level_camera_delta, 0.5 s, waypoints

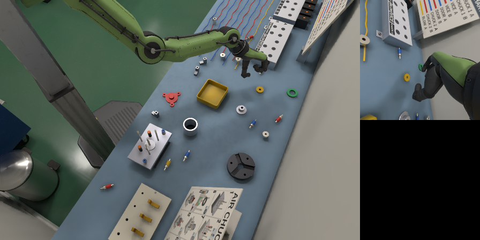R 259 840 653, 16 90 -41, 95 -2 32, 25, tips 16 19 107, 16 74 107, 6 44 74, -10 40 66. Base. Camera 933, -5 88 48, 100 5 0

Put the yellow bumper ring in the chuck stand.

R536498483511523506501t500500500i500500500m500500500r500500500 B500500500
